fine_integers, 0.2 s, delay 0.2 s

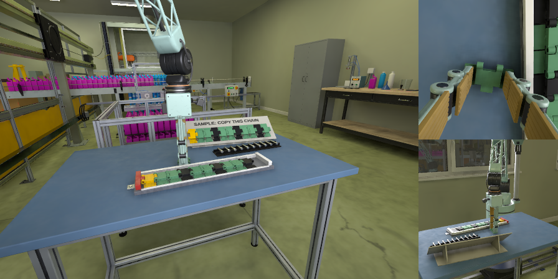R 544 -418 33, 0 0 -100, -98 21 0, 52. Camera -152 -304 324, 91 -29 -31, -31 -95 -3
54422,-41813,3260,19738,-24416,-55,5237

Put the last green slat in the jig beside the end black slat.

54527,-41868,2949,19737,-24433,6,3036
